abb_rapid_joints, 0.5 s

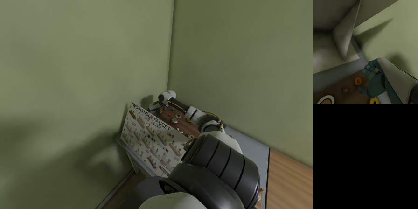R joints 4 55 90 77 -63 -39, 436 -468 66, 0 0 -100, 83 56 0, 38, tips 15 20 125, 24 74 126, 7 73 126, -10 40 66, -21 39 60. Torso joints 440. Base. Head -48 42. Camera 47 -68 689, 50 -55 -67, -74 -67 0
MoveAbsJ [3.9,54.8,89.8,76.8,-63.3,-38.6], vmax, fine, tool0;
g_MoveTo 37.8;
Set_thumb [15.1,20.4,124.8];
Set_index [24.1,73.6,125.6];
Set_middle [6.7,72.8,125.7];
Set_ring [-10.3,40.2,65.9];
Set_little [-21.2,38.7,60.0];
Set_torso [439.8];
Set_base [0.0,0.0,0.0];
Set_head [-48.0,42.0];

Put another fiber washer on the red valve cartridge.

MoveAbsJ [4.3,53.1,88.2,75.7,-63.3,-40.2], vmax, fine, tool0;
g_MoveTo 37.9;
Set_thumb [15.3,20.3,124.8];
Set_ring [-10.4,40.1,65.9];
Set_little [-20.9,38.7,60.0];
Set_base [0.0,0.1,0.0];
Set_head [-47.8,42.0];
